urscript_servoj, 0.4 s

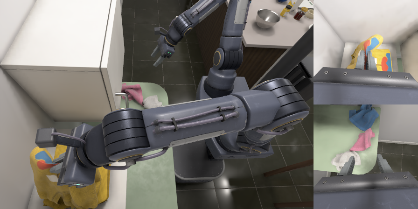R joints 85 15 90 129 -59 33 31, 419 -248 1074, 49 8 -87, 17 -99 0, 59. L joints -21 29 -38 58 6 49 -18, 677 333 1310, 72 6 -70, 0 -100 -9, 6. Torso joints 594. Base. Camera 495 425 1735, -10 -51 -85, -100 4 9
servoj([1.4888, 0.2695, 1.5662, 2.2444, -1.0317, 0.5802, 0.5451]) # right
rq_move(118) # right
servoj([-0.3589, 0.5010, -0.6582, 1.0098, 0.1023, 0.8493, -0.3204]) # left
rq_move(241) # left
set_torso([0.594])
set_base([0.000, 0.000, 0.0000])

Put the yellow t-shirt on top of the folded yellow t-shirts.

servoj([-0.4496, 0.5066, -0.6971, 1.1341, 0.0338, 0.7368, -0.2539]) # left
rq_move(245) # left
